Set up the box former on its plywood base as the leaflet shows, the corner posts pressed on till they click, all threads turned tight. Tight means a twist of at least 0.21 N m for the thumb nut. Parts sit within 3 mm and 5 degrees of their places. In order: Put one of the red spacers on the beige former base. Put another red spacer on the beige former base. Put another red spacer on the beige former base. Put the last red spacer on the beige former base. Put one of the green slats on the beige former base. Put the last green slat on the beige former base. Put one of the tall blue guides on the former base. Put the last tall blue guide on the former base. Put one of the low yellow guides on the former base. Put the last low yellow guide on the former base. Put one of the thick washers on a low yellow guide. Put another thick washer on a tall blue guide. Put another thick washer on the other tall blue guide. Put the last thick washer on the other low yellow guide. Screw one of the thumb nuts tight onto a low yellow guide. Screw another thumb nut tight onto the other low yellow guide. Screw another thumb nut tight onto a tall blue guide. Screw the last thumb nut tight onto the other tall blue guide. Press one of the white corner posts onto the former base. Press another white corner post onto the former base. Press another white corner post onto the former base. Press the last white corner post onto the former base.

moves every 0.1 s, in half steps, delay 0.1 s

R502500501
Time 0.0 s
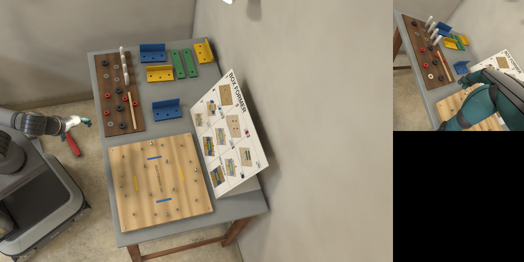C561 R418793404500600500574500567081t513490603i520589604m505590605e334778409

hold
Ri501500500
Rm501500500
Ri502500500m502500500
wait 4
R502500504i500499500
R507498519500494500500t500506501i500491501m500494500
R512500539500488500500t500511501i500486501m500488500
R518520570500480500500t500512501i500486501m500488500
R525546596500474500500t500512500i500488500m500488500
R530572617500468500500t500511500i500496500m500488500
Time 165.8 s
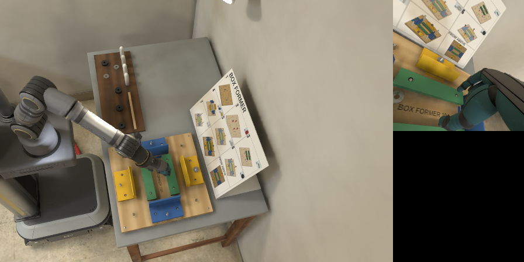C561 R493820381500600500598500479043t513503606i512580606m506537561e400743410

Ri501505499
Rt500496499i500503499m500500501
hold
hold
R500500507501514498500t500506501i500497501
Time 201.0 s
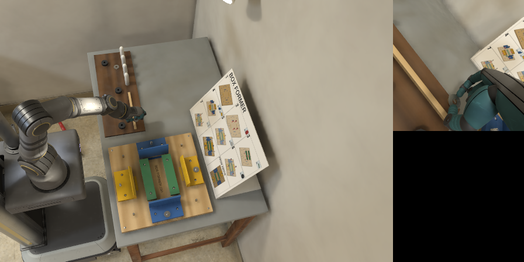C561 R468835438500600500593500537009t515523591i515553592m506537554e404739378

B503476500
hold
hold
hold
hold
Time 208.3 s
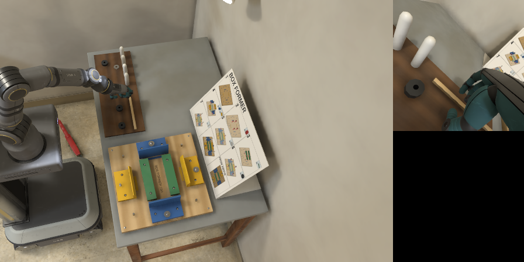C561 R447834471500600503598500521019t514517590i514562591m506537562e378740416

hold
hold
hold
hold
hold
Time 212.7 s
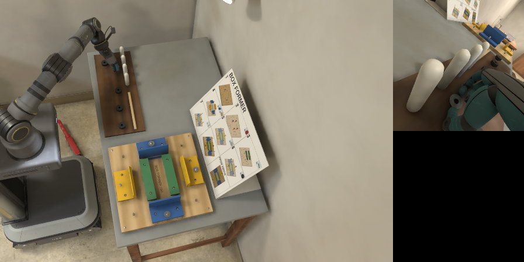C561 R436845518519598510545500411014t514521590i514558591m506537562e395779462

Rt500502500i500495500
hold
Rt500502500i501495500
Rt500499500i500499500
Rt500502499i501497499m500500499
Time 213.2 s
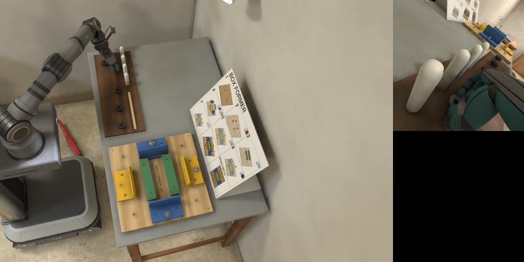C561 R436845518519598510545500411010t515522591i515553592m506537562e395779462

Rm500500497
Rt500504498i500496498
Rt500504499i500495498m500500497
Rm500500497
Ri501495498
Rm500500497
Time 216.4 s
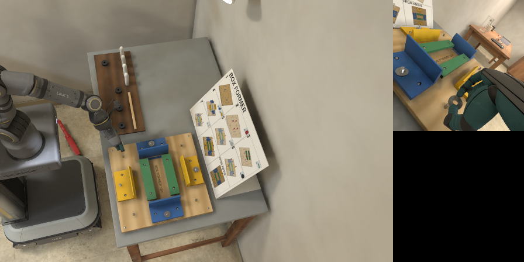C561 R454825406518598510546500411010t515523591i515553592m506537555e365738415

R509516342
R507522363t500503498i501495498
R506532398t500504498m500501500
R505540431m500501499
R503534463m500501498
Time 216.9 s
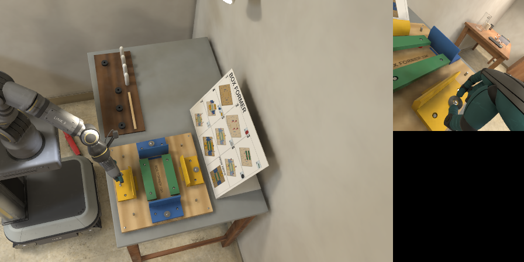C561 R456829376518598510546500411009t514523591i515553592m506537557e371739409

R502520482t500503498m500500499
Rt500502499i500496499
R501502498m500499501
Ri501496498
Rm500500501
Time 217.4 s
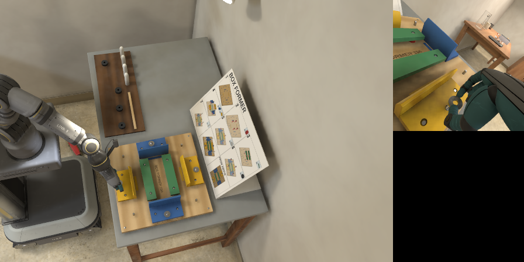C561 R456833372519598509545500411009t514523591i515553593m506537556e374739407

hold
hold
hold
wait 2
R503504499
R503508499
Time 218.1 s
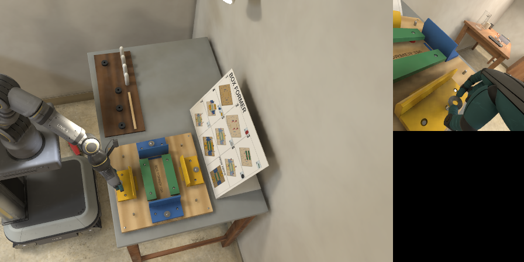C561 R456833372519598509545500411009t514523591i515553592m506537557e374739407

R503512499
R503514499
R503514499
R501516498
R501516498
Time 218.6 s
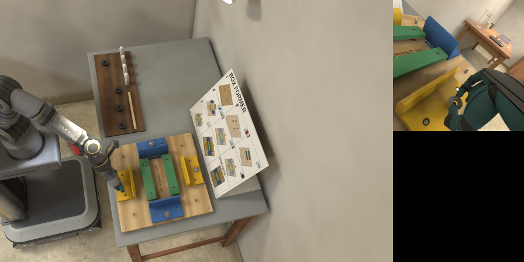C561 R456835372519598509546500411009t514523591i515553592m506537557e375740407

R500518500
R500518500
R502518501
R502514501
hold
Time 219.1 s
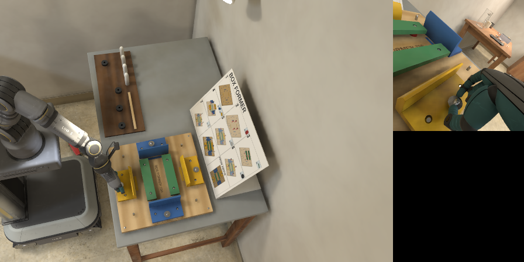C561 R456839372519598509545500411009t514523591i515553592m506537557e378741406

hold
hold
R500500500
hold
Rt501502499i500497499
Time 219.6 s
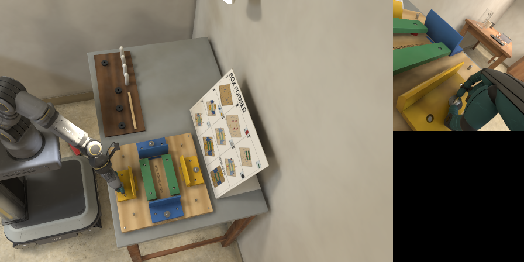C561 R456839372519598509545500411009t514523591i515553592m506537557e378741406

R500498500t500501500i500499500
Rt500499500i500501500
Rt499498500i500502500
R501498498t499497500i500503500
R501494498t499494501i499507500m500500502
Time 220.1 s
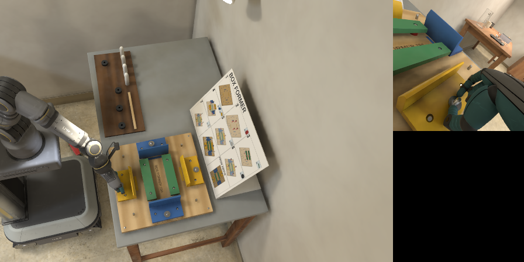C561 R456839372519598509545500411011t514522591i515554592m506537557e378741406

R501488498t500497499m500500504
R502474501m500500504
R502462501t500500499m500500504
R502464501
hold
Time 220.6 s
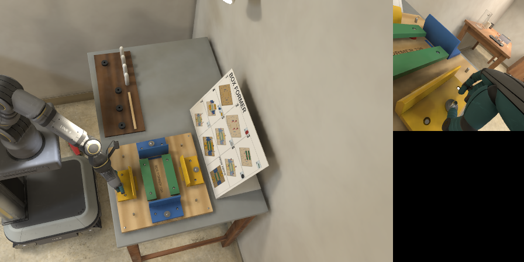C561 R456834372519598509546500411018t514518591i514561592m506537562e375740407

hold
Ri500500499
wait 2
Rt500500501i500501502m500500501
Rt501496507i500507509m499500510
Rt501486513i501518514m498511529
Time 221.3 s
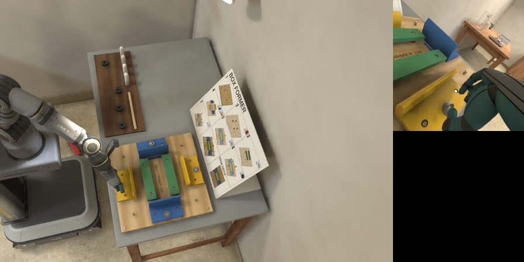C561 R456833372519598509545500411018t514518591i514561592m506537562e374740407

Rt501476512i504523511m499537540
Rt500476506i506519504m500549532
Rt498484500m501537515
Ri503504499m502523502
Rm501510499
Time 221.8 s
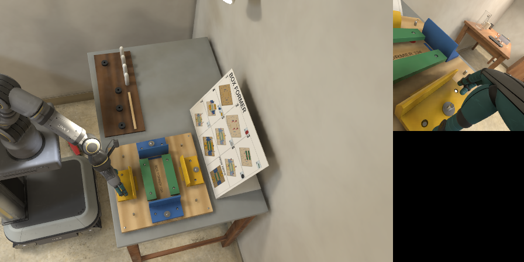C561 R456833372519598509545500411079t514492604i519587605m504579606e374740407

hold
hold
R500476500t500510501i500494501m500494500
R501454506t500516501i500489501m500488500
R499440533499492502500t500515501i500487500m500488500
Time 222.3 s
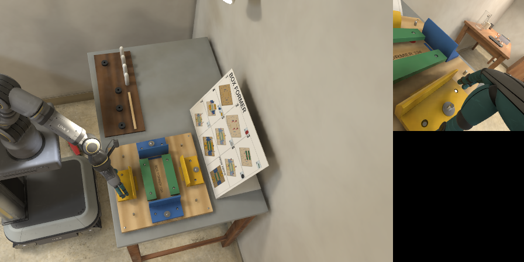C561 R456832372519598509545500411079t513494604i520585605m505586605e373739408

R498442568498484506500t500505500i500490500m500489500
R497456609496476509500t500503500i500496500m500495500
R495472636494470513500t500504500m500499500
R491488653492466512500t500509500i500498500m500499500
R490498659492464512500t500502500i500499500
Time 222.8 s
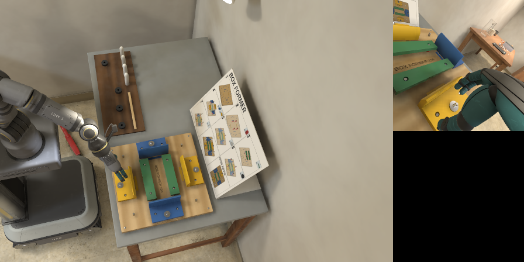C561 R456823388514599509556500417055t513506605i520574606m505574605e365738413

R488508663492464512500t500498500
R488512663492464512500m500499500
R486518661491464511500
R485524656491464511500
R484530643492468509500
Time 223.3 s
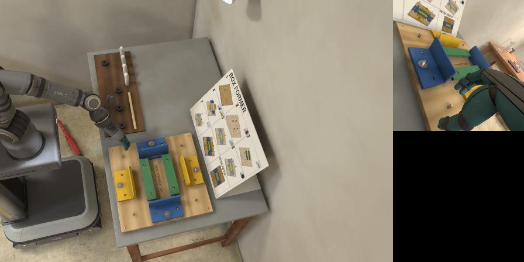C561 R453824419505600505574500432054t513506605i520573606m505573605e365738416

R485534623493472507500
R489540592494480506500
R494542563496486502500e549510499
R498534535499492502500
R499520516
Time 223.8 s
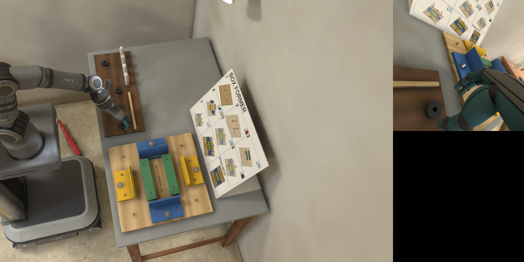C561 R451831439500600500583500445054t513506605i520573606m505573605e374739417

hold
hold
hold
hold
R501518498t500505500i500495500m500494500
R501534496t500511500i500490500m500489500
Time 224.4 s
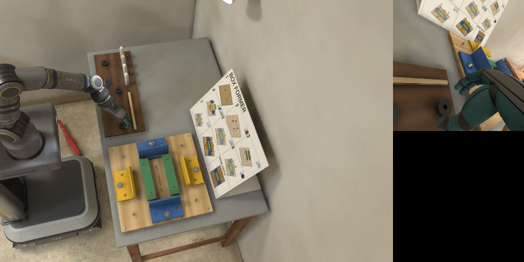C561 R451833440500600500584500446054t513506605i520573606m505573605e375739416

R499544497t500512500i500489500m500488500
R501542498t500511500i500488500m500488500
R500530500t500509500i500494500m500495500
Rt500503500i500494500m500495500
hold
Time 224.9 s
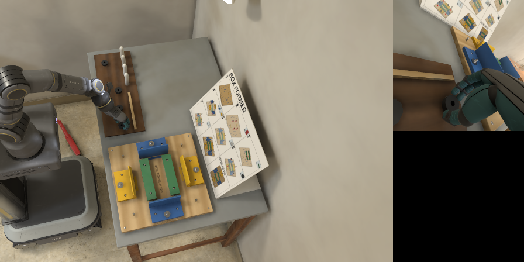C561 R450840440500600500584500445025t513520605i520558606m505558605e380741416

Rt500505499i500496499m500496499
Rt501513496i499494498m500494497
Rt501519494i499492497m500492496
hold
Rt501518495i499491498m500490497
